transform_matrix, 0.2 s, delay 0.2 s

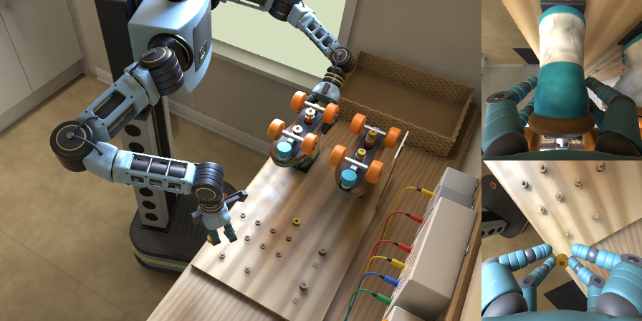R 261 -470 116, 7 5 -100, 62 -79 1, 22, tips 19 -19 109, 19 19 109, -19 17 133, -19 -16 133. L 466 -52 155, -28 -77 -57, 94 -34 0, 66, tips 19 41 131, 19 -41 131, -19 -42 131, -19 42 131. Base. Camera 418 -1084 1118, -11 65 -75, 98 19 2
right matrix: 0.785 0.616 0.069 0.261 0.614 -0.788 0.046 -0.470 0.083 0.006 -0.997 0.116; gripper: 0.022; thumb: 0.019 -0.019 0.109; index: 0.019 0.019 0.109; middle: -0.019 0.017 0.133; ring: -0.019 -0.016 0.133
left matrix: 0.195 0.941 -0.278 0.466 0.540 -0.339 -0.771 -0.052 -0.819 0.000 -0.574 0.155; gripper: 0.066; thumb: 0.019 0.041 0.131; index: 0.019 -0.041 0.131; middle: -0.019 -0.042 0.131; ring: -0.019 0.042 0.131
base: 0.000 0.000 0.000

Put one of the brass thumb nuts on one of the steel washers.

right matrix: 0.473 0.880 0.046 0.303 0.877 -0.475 0.069 -0.379 0.082 0.008 -0.997 0.202; middle: -0.019 0.011 0.132; ring: -0.019 -0.011 0.132
left matrix: 0.195 0.941 -0.277 0.466 0.539 -0.339 -0.771 -0.052 -0.819 0.001 -0.574 0.155; gripper: 0.052; thumb: 0.019 0.013 0.125; index: 0.020 0.002 0.118; middle: -0.018 0.001 0.118; ring: -0.017 0.000 0.119
